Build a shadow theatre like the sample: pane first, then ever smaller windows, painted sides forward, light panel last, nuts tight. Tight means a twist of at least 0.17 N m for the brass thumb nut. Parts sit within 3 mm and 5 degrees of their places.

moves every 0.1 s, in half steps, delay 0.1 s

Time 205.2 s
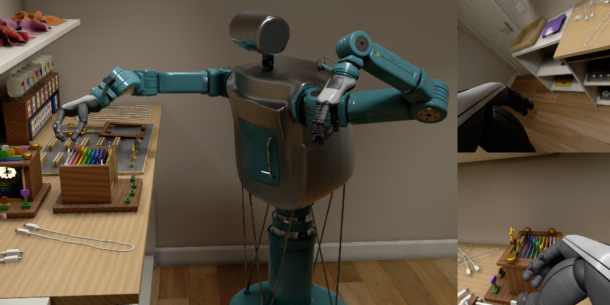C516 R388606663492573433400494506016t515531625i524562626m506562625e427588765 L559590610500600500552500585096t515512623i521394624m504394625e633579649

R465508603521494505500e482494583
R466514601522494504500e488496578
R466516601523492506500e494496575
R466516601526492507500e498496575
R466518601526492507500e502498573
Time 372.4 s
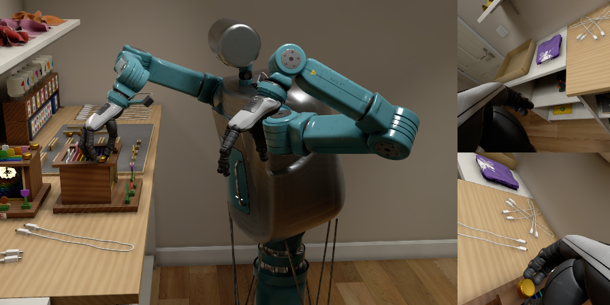C516 R418613634500600500431500428022t504529623i524565624m505567625e426568723 L508590552500600500573500569096t515512623i521394624m504394625e589579570

R498500501500424500500
R498498501500436500500t511503502i500499501m501497501
R500500500500466500500m501496501
R502502499500494500500t508499501i500503501m501496500
R504504498500516500500m501494500
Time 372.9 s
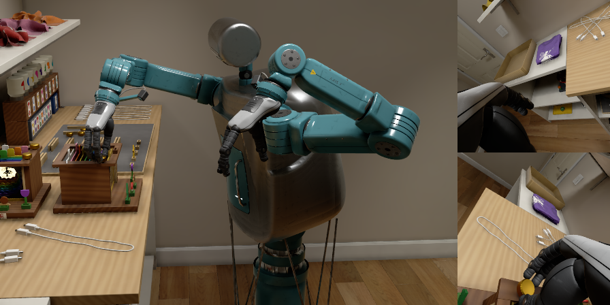C516 R418613634500600500459500409022t514528625i524566625m506564626e424574728 L508590552500600500573500569096t515512623i521394624m504394625e589579570

R504504498500536500500t502511497i499496499m500495498
R502504499500558500500t503524493i499488497m499490495
R502502499500574500500t504533487i498483495m499485492e518462461
R503500496500580500500
R500500496500580500500t507530487m499484492
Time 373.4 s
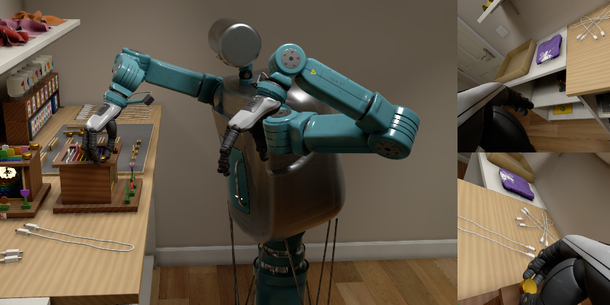C516 R418613633501600500419500441015t510532623i524561624m507564625e427567721 L508590552500600500573500569096t515512623i521394624m504394625e589579570

R499498498501574502500t509526490i498491497m499484493e528474441
R497498499501568502500t513527489m499483492
R497498499500566500500t515525491m500484493
R499498498500552500500t510515496i499494498m499491496
R498498501501520502500t500503499i500499500m499498499
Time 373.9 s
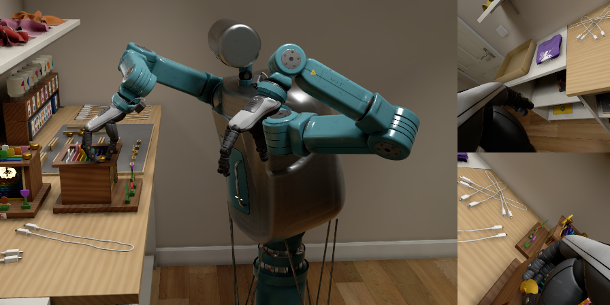C516 R418614632501600500400501496015t508533623i524560624m507565626e433563707 L509590551500600500573500569096t515512623i521394624m504394625e589579569

R497498504501490502500t498500500i500502501m499500500e498494510
R498496505500474500500t499499500i500503501
R498496505500466500500t499499500i500503500m500501500
R500498504500462500500t499499499i500503499m500502499
R500498504500466500500t499497499i500504499m500504499
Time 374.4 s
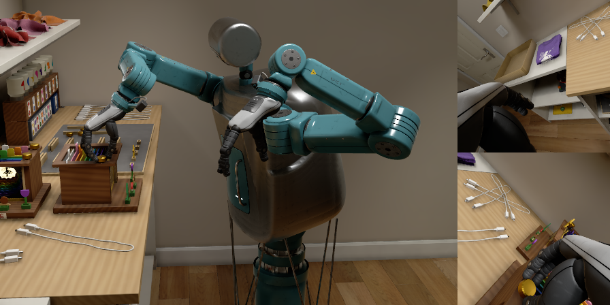C516 R418613634500600500404500472021t506530623i525565625m506567625e431563713 L508590552500600500573500569096t515512623i521394624m504394625e589579570

Ri499504500m500502500
R500500500500494500500t500498500i500502500
Rt504497501
Rt507498501
Rt507498502i499501501
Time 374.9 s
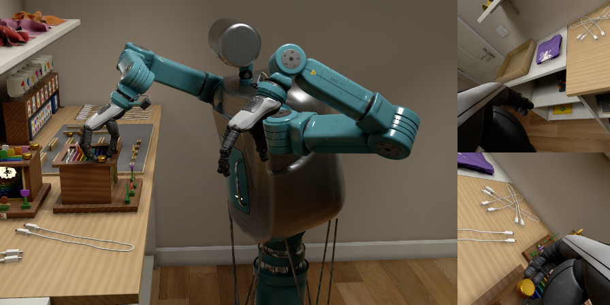C516 R418613634500600500406500467027t509526623i525567625m506569625e430564715 L508590552500600500573500569096t515512623i521394624m504394625e589579570

Rt505499501
R502502499
Rt502500500
hold
hold
R500482500
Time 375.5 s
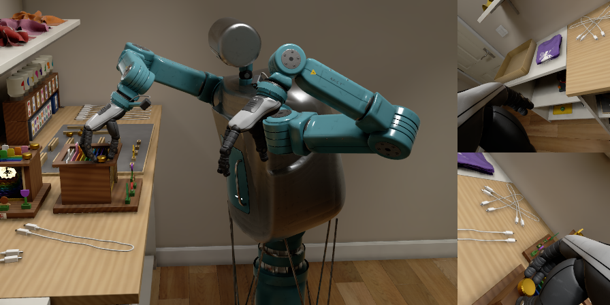C516 R418613634500600500406500467028t515525624i523568626m506569625e430564715 L508590552500600500573500569096t515512623i521394624m504394625e589579570

R497466504t500497500i500502500m501502500e508480503
R490456523e504476525
R481460550500502500500e496480549
R470478576499506498500m500501500e486494574
R463496593500508500500e485502589
